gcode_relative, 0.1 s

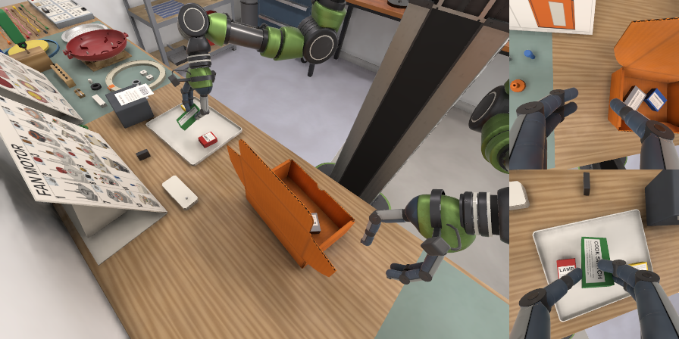R 492 -414 907, 26 -21 -94, -10 -98 19, 29, tips 0 -24 144, 12 13 143, -12 31 147. L 489 204 956, 41 -16 -90, -10 -99 13, 46, tips 0 32 145, 12 -31 147, -12 -32 147. Base. Camera 751 143 1391, -41 -43 -80, -74 68 1

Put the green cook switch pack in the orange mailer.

T1 G91 G1 X-5.1 Y20.5 Z1.8 A-0.5 B-1.9 C-0.1 S14.4
T2 G91 G1 X0.0 Y0.0 Z0.0 A0.0 B0.0 C0.0 S46.4
